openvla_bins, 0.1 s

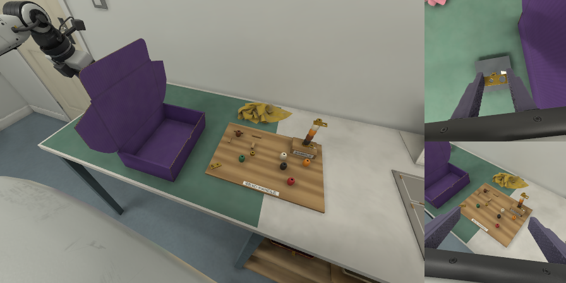R 298 -13 185, -21 -11 97, 98 -8 20, 128. L -382 -172 633, 14 42 90, 92 28 -27, 42. Base. Head 27 47. Camera 554, 0 -68 -73

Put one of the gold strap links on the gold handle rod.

128 128 128 128 128 128 255 128 130 132 128 125 125 64 128 128 128 128 128
